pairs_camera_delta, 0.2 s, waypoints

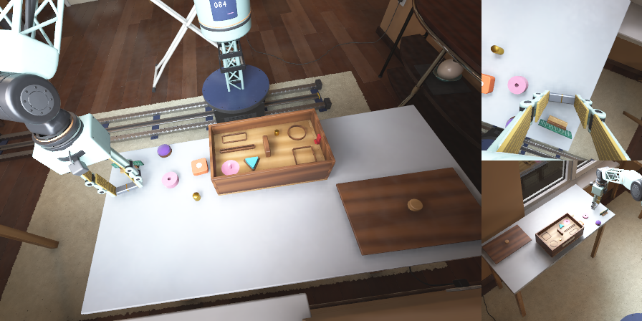R -350 71 681, 11 53 84, -94 34 -10, 69. Camera 1363, -10 -53 -84

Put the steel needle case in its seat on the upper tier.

position x=+31 y=-31 z=-23 rotation rx=+0.6 ry=+0.5 rz=+0.8 grip=-8
